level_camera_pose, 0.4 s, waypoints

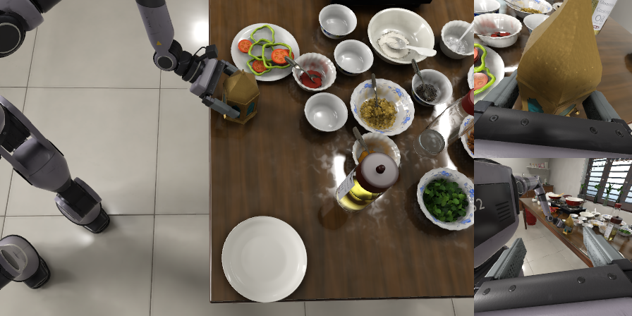R -416 688 21, 48 7 88, 86 -24 -45, 94. L 67 1003 570, 86 42 -29, -31 -1 -95, 94. Camera 1825, 6 93 37, 100 -6 0
R396672255548507588586476455094 L517751392586542471469499405094

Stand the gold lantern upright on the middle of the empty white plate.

L517751393586542471469499405075
